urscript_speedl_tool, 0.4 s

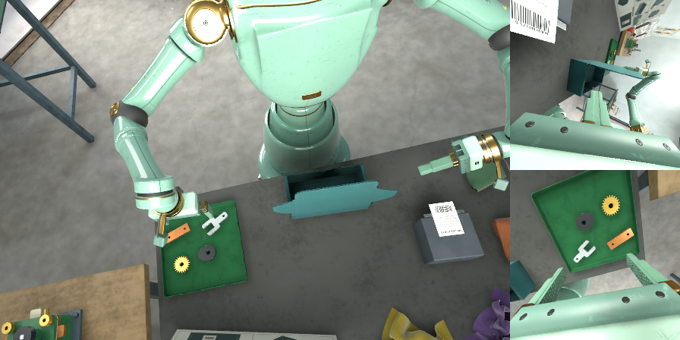R -288 796 225, 0 100 1, -99 0 -11, 110. L 317 787 322, -90 42 -14, -42 -91 -5, 0. Base. Camera 941, -13 91 40, 99 14 0

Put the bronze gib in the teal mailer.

speedl(in_tool([0.004, 0.049, 0.035, -0.01, 0.00, -1.20]), a=5) # right
rq_move(47) # right
speedl(in_tool([0.000, 0.001, 0.000, 0.00, 0.00, 0.00]), a=5) # left
rq_move(255) # left
set_base([0.000, 0.000, 0.000])
